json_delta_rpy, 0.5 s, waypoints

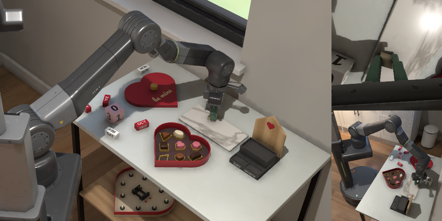R 455 -569 33, 0 0 -100, -98 18 0, 20. Base. Camera -1076 -381 1360, 76 -1 -65, 4 -100 6

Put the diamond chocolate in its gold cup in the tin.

{"arm": {"position": {"x": -12.2, "y": 9.4, "z": 50.6}, "rotation": {"roll": 0.0, "pitch": 0.0, "yaw": 0.8}, "grip": 0.13}}
